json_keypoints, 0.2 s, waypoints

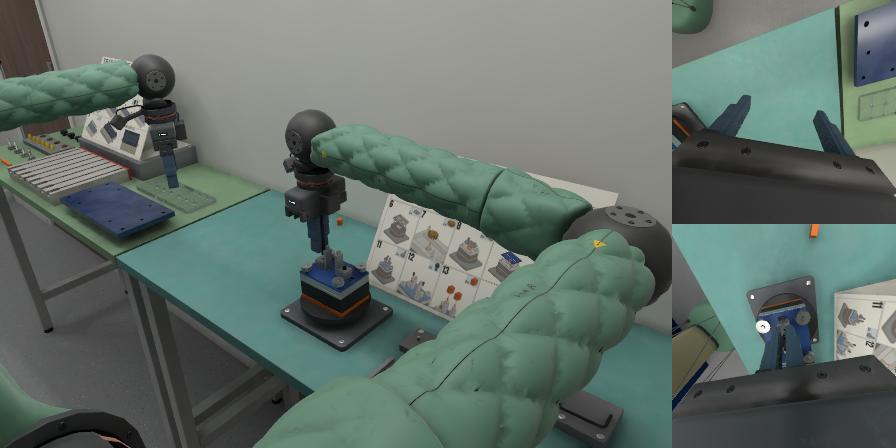R 744 72 997, 0 0 -100, 97 -25 0, 7. L 785 459 1064, 0 0 -100, 71 71 0, 88. Camera 6 -388 1487, 77 44 -46, 47 -88 -5
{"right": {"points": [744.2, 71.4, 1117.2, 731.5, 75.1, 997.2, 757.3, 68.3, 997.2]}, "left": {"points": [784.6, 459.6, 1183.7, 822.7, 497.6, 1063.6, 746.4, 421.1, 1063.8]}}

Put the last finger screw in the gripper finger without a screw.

{"right": {"points": [744.0, 72.1, 1109.6, 734.6, 74.9, 989.6, 753.9, 69.8, 989.6]}, "left": {"points": [784.6, 459.7, 1183.6, 822.7, 497.7, 1063.6, 746.4, 421.2, 1063.7]}}
